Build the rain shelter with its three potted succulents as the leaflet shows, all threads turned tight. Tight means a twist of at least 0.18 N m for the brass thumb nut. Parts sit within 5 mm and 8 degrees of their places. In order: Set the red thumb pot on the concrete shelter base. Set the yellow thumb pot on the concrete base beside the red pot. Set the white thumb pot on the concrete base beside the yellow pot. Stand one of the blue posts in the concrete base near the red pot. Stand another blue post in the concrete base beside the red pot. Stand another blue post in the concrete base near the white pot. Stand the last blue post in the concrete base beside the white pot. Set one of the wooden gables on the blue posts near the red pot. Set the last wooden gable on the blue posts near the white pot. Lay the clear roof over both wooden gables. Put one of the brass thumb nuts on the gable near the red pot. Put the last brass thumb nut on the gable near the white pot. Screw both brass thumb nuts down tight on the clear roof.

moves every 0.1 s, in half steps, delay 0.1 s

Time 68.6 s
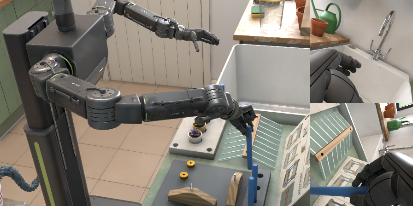C532 R550713531547587484532500595010t512528605i520550606m505551605r491534549l482534545e451669505 L535713680550543424414512450081t513510603i518411604m503410605r489410602l476412586e432680740

R445480631501462503500e502478505
R444482633501462503500e509484510
R444482635503462503500e514486514
R444482635503460503500
R444482635503460503500
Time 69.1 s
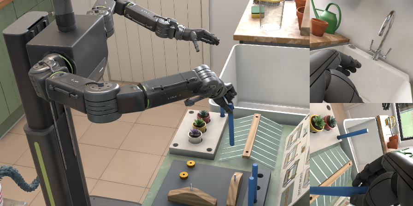C532 R539709557548587496508500600010t512528605i520550606m505551605r491535549l482534545e451664506 L535713680550543424414512450081t513510603i518411604m503410605r489410602l476412586e432680740

R444482635501460503500
R444484635501462503500e533490535
R444482635502462501500e537490541
R444482633504462502500e539490547
R444482633503460503500e541494552
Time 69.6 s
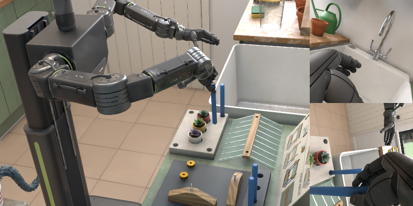C532 R529706584546588509482500598010t512528605i520550606m505551605r491535549l482534545e456662511 L535713680550543424414512450081t513510603i518411604m503410605r489410602l476412586e432680740

R444486633501460503500e544494560
R444490633501462503500e548500568
R445506631502462501500e548508572
R448524624502464501500
R454552604502470501500
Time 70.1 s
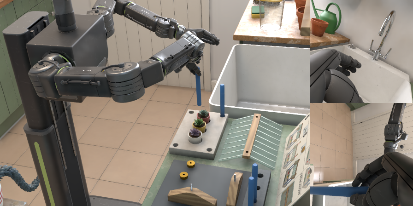C532 R518704611541589521456499590010t512528605i520550606m505551605r491535549l482534545e465661523 L535713680550543424414512450081t513510603i518411604m503410605r489410602l476412586e432680740

R465572579502476501500
R476574546
R486560522502492501500e512536518
R492536508
hold
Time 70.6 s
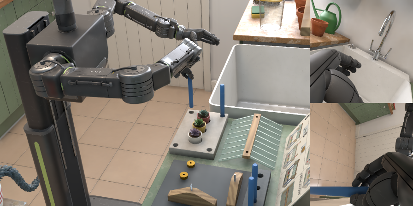C532 R513717625537589527445498583010t512528605i520550606m505551605r491535549l482534545e471668533 L535713680550543424414512450081t513510603i518411604m503410605r489410602l476412586e432680740

hold
hold
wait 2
R497502497497500501500
R496504494496500500500
R496506494
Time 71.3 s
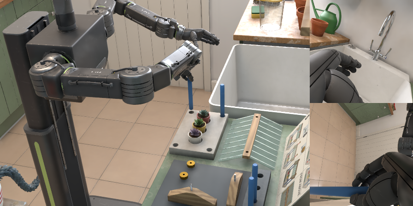C532 R512719625537589526445498583010t512528605i520550606m505551605r491535549l482534545e471669533 L535713680550543424414512450081t513510603i518411604m503410605r489410602l476412586e432680740

R496506494496500500500
R497508497t503509497m500497499r500501499l500500499
R498510499
R498510504
R500510506
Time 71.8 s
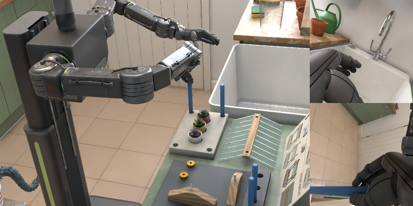C532 R512720624536590524445500583010t513528604i520550606m505551605r491535548l482534544e471669534 L535713680550543424414512450081t513510603i518411604m503410605r489410602l476412586e432680740

R498510504
R499512502
R498512499
R496514498t501509498
R495514496
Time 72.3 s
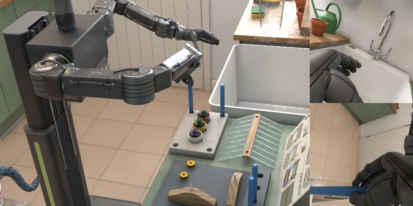C532 R513723625536590524445500583010t513528604i520550606m505551605r491535548l482534544e472671535 L535713680550543424414512450081t513510603i518411604m503410605r489410602l476412586e432680740

R495514496
R497512497
R497512497
R498512499
hold
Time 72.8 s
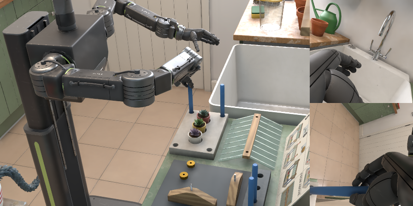C532 R512726625536590524445500583010t512528605i520550606m505551605r491535548l482534544e472673535 L535713680550543424414512450081t513510603i518411604m503410605r489410602l476412586e432680740

hold
R496502498
R496500498
hold
hold
Rt500507498i499496498m500498499
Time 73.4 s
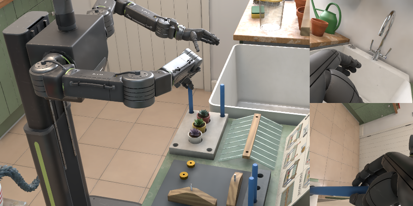C532 R512727625536590524445500583010t512528605i520550606m505551605r491535548l482534544e472674535 L535713680550543424414512450081t513510603i518411604m503410605r489410602l476412586e432680740

R498496499t500502500i500499500m500499500
Rt500499500i500501500m500501500
R498492499t501499500i500501500m500501500
R496480498t500498500i500502500m500502500e498482499
R497462497t500498500i500503500m500503500
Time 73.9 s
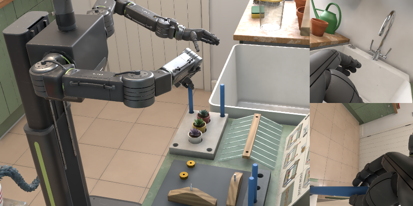C532 R512726625536590524445500583013t512526605i520552606m505552606r491535548l482534544e472673535 L535713680550543424414512450081t513510603i518411604m503410605r489410602l476412586e432680740

R499440491500502500500t500495500i500506500m500505500r500500501l500500501
R502428479500506500500t500494500i500506500m500505500r500500503l500500502
R512434451501514498500r500499503l500499502
R521450418501522498500r500497503l501498503e469468444
R532470388501530498500t500500499r500498503l501499503e460476429
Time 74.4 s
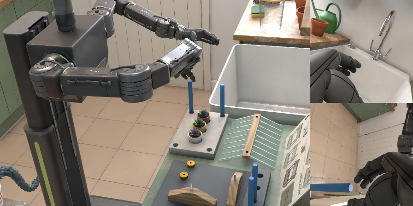C532 R514715620538590523448500586026t512520605i520558606m505558606r492535551l481534546e470667532 L535713680550543424414512450081t513510603i518411604m503410605r489410602l476412586e432680740

R537486370501534498500r500499503l501499502e453484422
R538496362499536497500e448494422
R538500362499538497500l500500502e448498428
R538500362499538497500r500501501l500500501e449502435
R539500360499538497500l500500501e450500442
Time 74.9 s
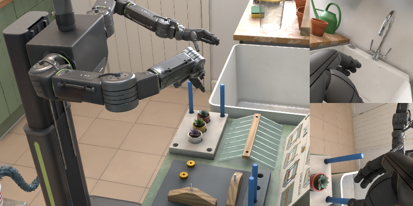C532 R522713595543589513470500595026t512520604i520559606m505558606r492533554l482532549e461664517 L535713680550543424414512450081t513510603i518411604m503410605r489410602l476412586e432680740

R539502360499538497500r500501501e451502447
R539502360499538497500e456500455
R541500361499538497500r500500501
R541500361499538497500
R541500361499538497500
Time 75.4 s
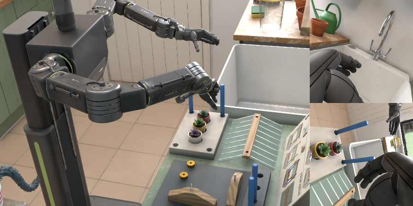C532 R530713567547588502495501600026t512520604i520559606m505559606r492534555l482532550e451664506 L535713680550543424414512450081t513510603i518411604m503410605r489410602l476412586e432680740

R539502360499538497500e471510475
R539502360499538497500e477504482
R539502360499538497500
R541500361499538497500
R541500361499538497500
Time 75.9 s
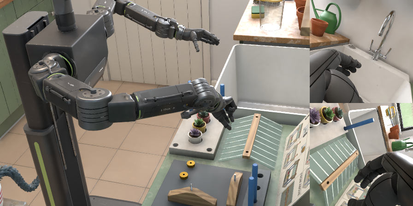C532 R539714539546588489521500598026t512520604i520559606m505559606r492534556l482532550e445666501 L535713680550543424414512450081t513510603i518411604m503410605r489410602l476412586e432680740

R541500361499538497500
R541502361500538496500e510510506
R540504369498536495500
R535510380497534497500
R526518411497526497500
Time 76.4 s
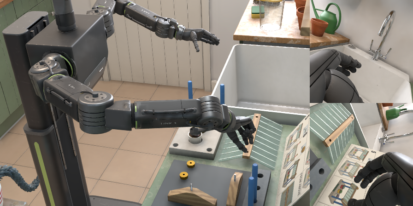C532 R548714511544587478545500589026t512520604i520559606m505559606r492534556l482532550e446669501 L535713680550543425414512450081t513510603i518411604m503410605r489410602l476412586e432680740

R517522444
R507518473498508499500
R502510490
R499504497500502500500
hold
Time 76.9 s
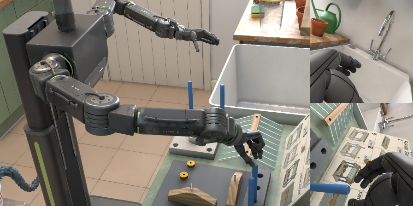C532 R551718502542587473553500585026t512520604i520559606m505559606r492534556l482532550e449672503 L535713680550543425414512450081t513510603i518411604m503410605r489410602l476412586e432680740

hold
hold
R497508501
R497520501
R497536501
R497546501
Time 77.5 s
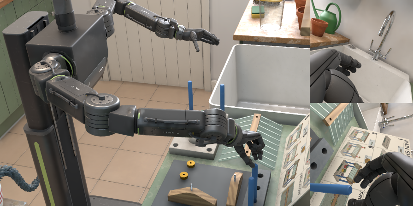C532 R551719502542587473554500584026t512520604i520559606m505559606r492534556l482532550e449673503 L535713680550543424414512450081t513510603i518411604m503410605r489410602l476412586e432680740

R497544501
R497532501
R497518501
hold
hold
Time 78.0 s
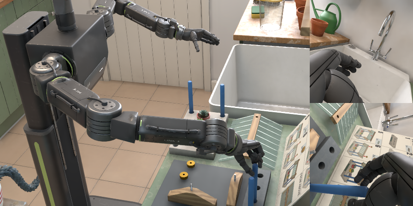C532 R551727502542587474554500584026t512520604i520559606m505559606r492534556l482532550e450677504 L535713680550543425414512450081t513510603i518411604m503410605r489410602l476412586e432680740

hold
R498500499t500502500i500495499m500496499
R498502499t500504500i500493499m500494499
hold
Rt500504500i500495500m500495500
Rt500503500i500496500m500496500
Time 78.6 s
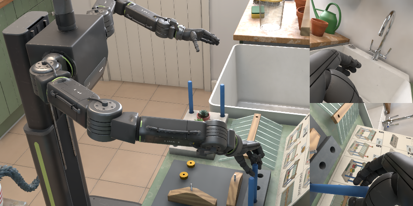C532 R551727502542587473554500584017t512523604i520553605m505553605r492534556l482532550e450677504 L535713680550543425414512450081t513510603i518411604m503410605r489410602l476412586e432680740

Rt500503500i500496500m500496500
Rt500499500i500499500m500496500
Ri500501500m500495500
R496496500t501504499i499498499m500500499l500501500
R496492500t501509498i499496499m500500499r500500498l500501499
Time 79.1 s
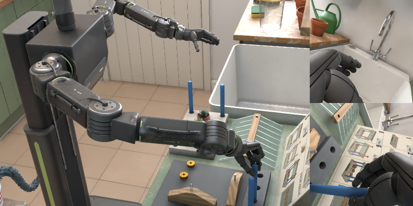C532 R551727502542587473554500584013t512524604i520550605m505548605r492534556l482532550e450677504 L535713680550543424414512450081t513510603i518411604m503410605r489410602l476412586e432680740

R496480498t501507499i499497500l501500498
R498468499t500504499r500500497l501500498
R497450501l500500498e498470499 Le504500500
R497436503t500504499i500497499m500498499r500500498
R494424504498498499500t500505499r500501498l500501499
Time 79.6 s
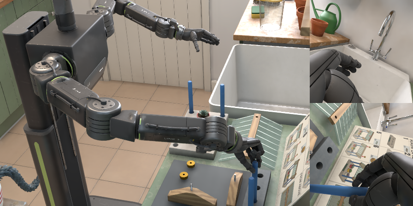C532 R551723502542587473554500584011t513526604i520549606m505550605r492534553l482533547e449675504 L535713680550543424414512450081t513510603i518411604m503410605r489410602l476412586e432680740

R492418510500496500500t500506499i500496499m500497499l500501499
R490414520500494500500
R484416532500490500500r500501499l500500499
R474424552500484500500e482458492
R465438574502478501500r500500499e480462490
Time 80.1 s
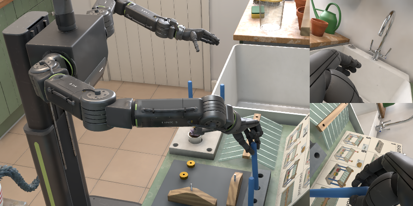C532 R550708505543587474551500586010t512526604i520549606m505549605r492535551l482534546e448667503 L535713680550543424414512450081t513510603i518411604m503410605r489410602l476412586e432680740

R454464594503470503500t501507498i499496498r500500499
R448488608503466503500t501508498i499495498m500496498l500501499
R444514618503462503500r500501499
R444528624503460503500e487510490
R442538628503460503500t502508498r500500499e492508494
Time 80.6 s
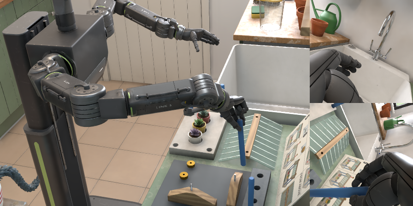C532 R542701523546587483534500594010t512526604i521548605m506549605r492535549l482535545e443662500 L535713680550543424414512450081t513510603i518411604m503410605r489410602l476412586e432680740

R441542629503460503500
R440544629503460503500
R440546627505460504500
R443548619505462504500
R451548607503466503500e526518515
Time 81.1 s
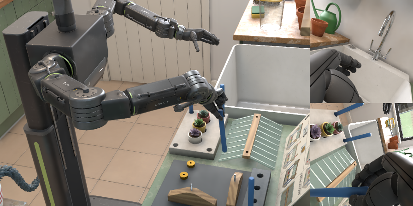C532 R531709548547588496508500600010t513526604i521548605m506549605r492535549l482535544e442665499 L535713680550543424414512450081t513510603i518411604m503410605r489410602l476412586e432680740

R462546581503474503500
R475538555502482501500
R484524528502490501500
R491512511
hold
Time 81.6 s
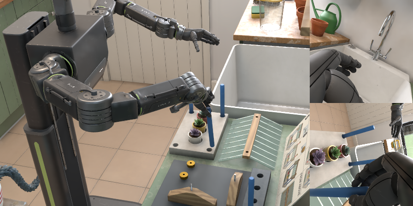C532 R524718564545589505491498600010t513526604i521548605m506549605r492535549l482535544e446668501 L535713680550543424414512450081t513510603i518411604m503410605r489410602l476412586e432680740

hold
hold
R498500499
R498502499500500504500
R498506499499500508500
R496508498497500512500
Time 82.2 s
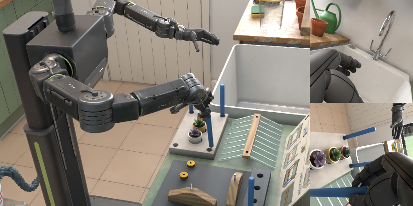C532 R524718565544589506490498599010t513526604i521548605m506549605r492535549l482535544e446668501 L535713680550543424414512450081t513510603i518411604m503410605r489410602l476412586e432680740

R496510498497500512500
R498510499
R499512502
R501512503
R501512503
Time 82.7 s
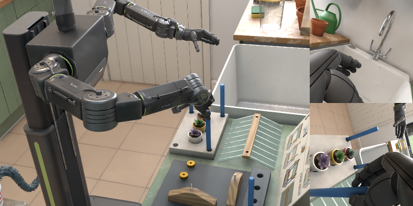C532 R524721565539592505490499600010t513526604i521548605m506549605r492535549l482535544e448669503 L535713680550543424414512450081t513510603i518411604m503410605r489410602l476412586e432680740

R501512503m500497500
R501510503
R499510502
R498512499
R496514498
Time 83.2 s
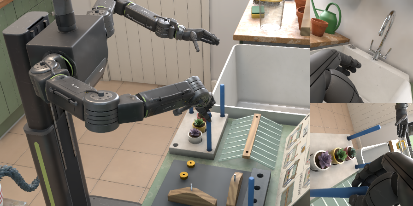C532 R524723566539592505490499600010t513526604i521548605m506549606r492535549l482535544e449670504 L535713680550543424414512450081t513510603i518411604m503410605r489410602l476412586e432680740

R495514496
R495514496
R494512498
R496512498
R498510499
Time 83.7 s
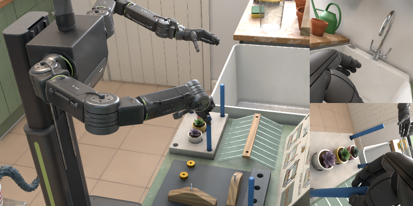C532 R524726565539592505490499600010t513526604i521548605m506549606r492535549l482535544e449672503 L535713680550543424414512450081t513510603i518411604m503410605r489410602l476412586e432680740

R498508499
hold
R498498499
R498498499
hold
hold
